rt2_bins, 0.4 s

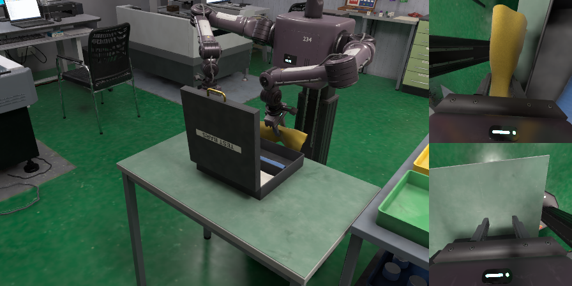R 379 -276 130, 0 0 -100, -100 0 0, 52. L 240 13 98, -47 0 -88, 88 3 -47, 39. Base. Camera 1467 732 797, -65 -58 -48, -67 74 1

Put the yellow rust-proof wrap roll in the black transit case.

0 128 128 128 128 128 128 135 131 129 128 128 128 128 183 128 128 128
